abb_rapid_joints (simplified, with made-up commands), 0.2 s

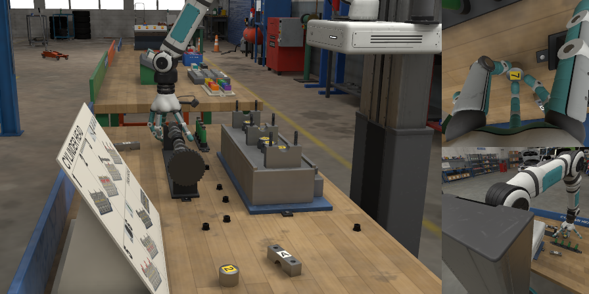R joints 21 70 79 0 30 -42, 607 -211 32, 0 0 -100, 94 35 0, 34, tips 0 -25 146, 111 -36 131, 15 21 146, -15 20 147, -113 -36 129. Torso joints 862. Base. Camera 710 1524 466, -16 -95 -26, -99 16 1
MoveAbsJ [21.1,70.1,79.4,-0.3,30.3,-41.5], v10, fine, tool0;
g_MoveTo 34.4;
Set_thumb [0.0,-24.9,146.4];
Set_index [110.8,-35.9,131.2];
Set_middle [14.8,20.7,146.2];
Set_ring [-15.0,20.3,146.6];
Set_little [-113.1,-36.4,129.0];
Set_torso [862.4];
Set_base [0.0,0.0,0.0];

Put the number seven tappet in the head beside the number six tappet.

MoveAbsJ [21.3,70.5,79.3,0.5,30.0,-42.4], v30, fine, tool0;
g_MoveTo 24.6;
Set_thumb [0.0,-20.5,144.3];
Set_index [111.3,-36.2,130.1];
Set_middle [12.5,17.5,144.7];
Set_ring [-12.3,17.3,145.0];
Set_little [-112.1,-36.4,130.1];
Set_base [-0.1,0.2,0.0];
